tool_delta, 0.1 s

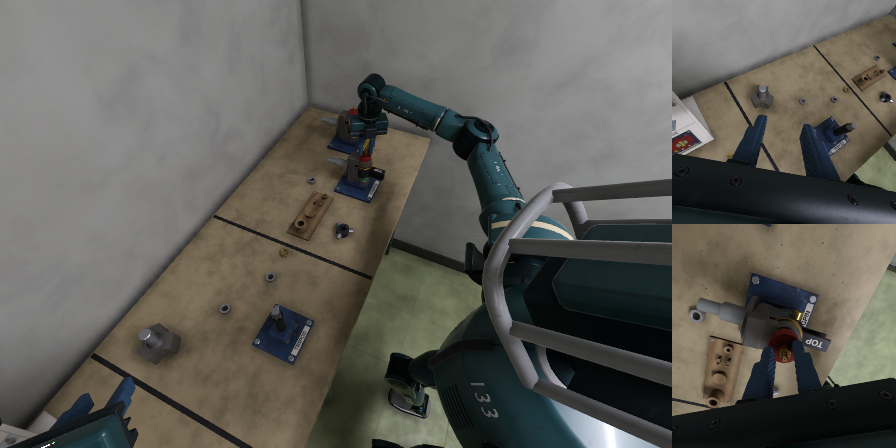R 99 648 786, 0 100 0, 99 0 11, 22. L -296 453 59, -28 71 65, 92 1 39, 40. Base. Camera 819, 0 80 60, 100 0 0

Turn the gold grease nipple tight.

R500500500500500442500 L500500500
